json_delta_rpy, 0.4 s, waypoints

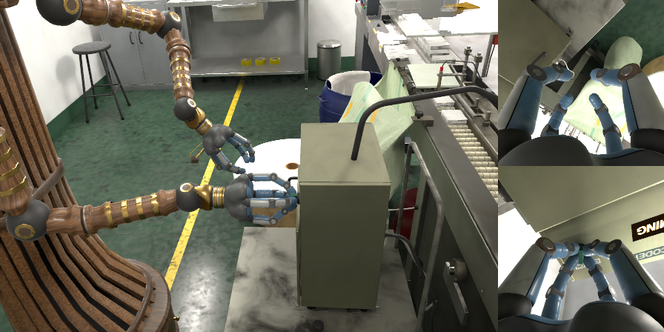R 787 -109 903, 100 0 -1, 1 40 92, 12, tips 0 -17 177, 14 2 175, 2 14 175, -15 -2 176. L 602 253 792, 66 -6 -75, -74 5 -67, 54, tips 0 37 179, 36 0 179, 0 -36 179, -37 0 179. Camera 829 -1032 1569, -14 85 -52, 99 12 -7

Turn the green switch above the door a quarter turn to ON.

{"right": {"position": {"x": -0.1, "y": -0.9, "z": -0.6}, "rotation": {"roll": 29.1, "pitch": -0.3, "yaw": -0.1}, "grip": 0.00, "thumb": {"thumb_x": 0.0, "thumb_y": 9.6, "thumb_z": -5.8}, "index": {"index_x": -11.9, "index_y": -8.0, "index_z": -6.9}, "middle": {"middle_x": -5.2, "middle_y": -13.0, "middle_z": -7.0}, "ring": {"ring_x": 12.9, "ring_y": 5.9, "ring_z": -6.9}}, "left": {"position": {"x": -0.2, "y": 0.8, "z": 0.0}, "thumb": {"thumb_x": 0.0, "thumb_y": -0.1, "thumb_z": 0.7}, "index": {"index_x": 0.8, "index_y": 0.0, "index_z": 0.3}, "middle": {"middle_x": 0.0, "middle_y": 0.4, "middle_z": 0.0}, "ring": {"ring_x": -0.3, "ring_y": 0.0, "ring_z": 0.1}}}
